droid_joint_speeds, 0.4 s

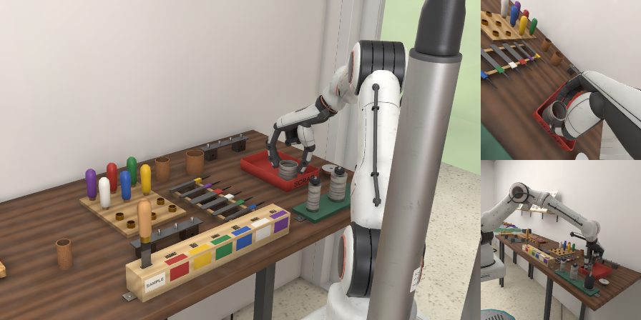R joints 46 38 77 26 63 -103, 630 -395 864, 2 1 -100, 95 30 3, 52, tips 22 30 177, 34 103 178, 9 103 178, -14 60 79, -31 60 72. Torso joints 419. Base. Camera -352 689 1512, 68 -62 -40, -66 -75 4

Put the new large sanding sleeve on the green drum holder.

[-0.02, -0.10, -0.10, -0.15, 0.16, 0.15, 0.55, 0.000, -0.012, 0.000, 0.000, 0.007, 0.000, 0.000, 0.007, 0.000, 0.001, -0.011, 0.018, 0.002, -0.009, 0.023, 0.000, 0.000, 0.000, 0.000]
